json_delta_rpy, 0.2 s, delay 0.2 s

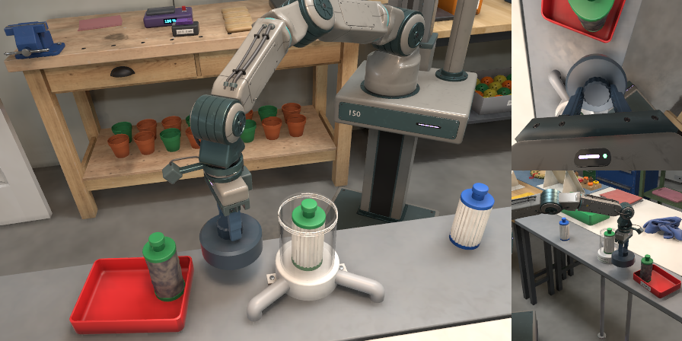R 746 -138 124, -1 -2 -100, -63 -77 2, 47. Camera 1222 202 650, -71 -41 -57, -46 89 -6

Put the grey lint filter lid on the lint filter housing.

{"arm": {"position": {"x": -0.2, "y": 2.4, "z": 45.1}, "rotation": {"roll": 0.0, "pitch": 0.0, "yaw": 0.5}, "grip": 0.34}}
